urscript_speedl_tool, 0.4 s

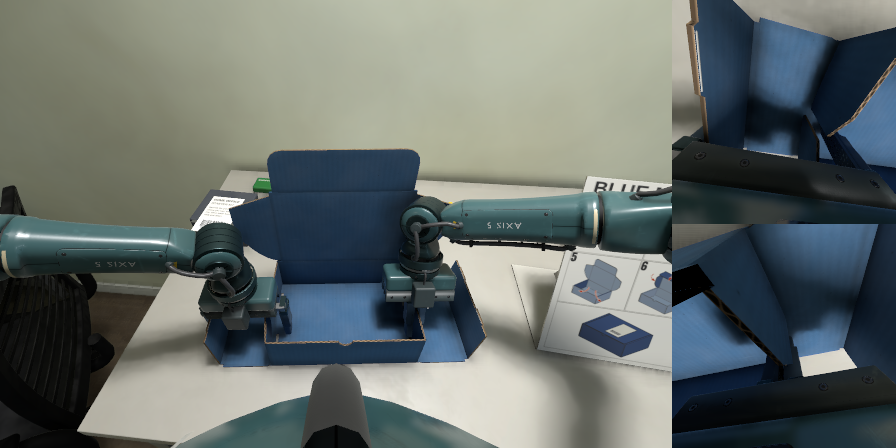R 137 516 266, 1 93 -37, 100 0 1, 3. L -146 519 270, 4 100 0, 100 -4 1, 110. Base. Head 0 44. Camera 534, 0 69 72, 100 0 0

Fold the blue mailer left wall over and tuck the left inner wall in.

speedl(in_tool([0.000, 0.000, 0.000, 0.00, 0.00, 0.00]), a=5) # right
rq_move(244) # right
speedl(in_tool([0.001, 0.016, -0.026, -0.07, 0.00, 0.01]), a=5) # left
rq_move(0) # left
set_base([0.000, 0.000, 0.000])
set_head([0.00, 0.00])
